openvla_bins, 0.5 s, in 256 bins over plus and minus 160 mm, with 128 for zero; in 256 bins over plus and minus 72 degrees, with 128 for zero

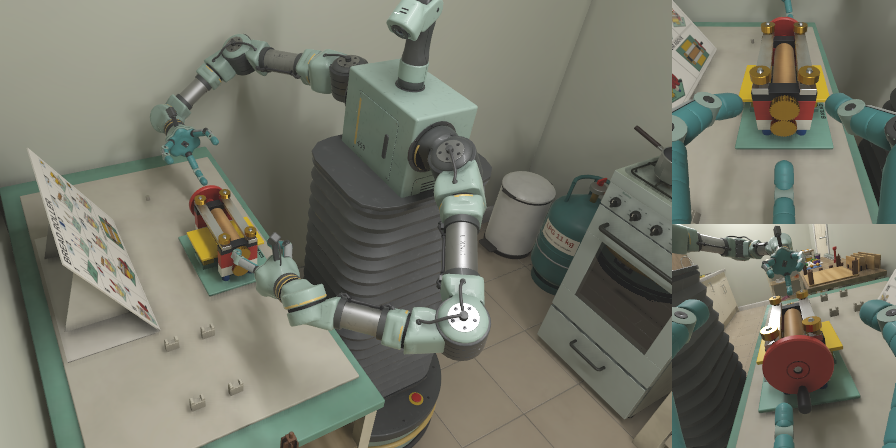R -362 -163 1487, 50 59 -64, -69 72 11, 124, tips 0 -70 147, 61 35 147, -60 35 146. L -172 74 1245, -50 -32 81, 71 -68 18, 72, tips 0 44 147, 38 -22 147, -38 -22 146. Base. Camera 1847, 9 -77 -63

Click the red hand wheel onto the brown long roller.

done
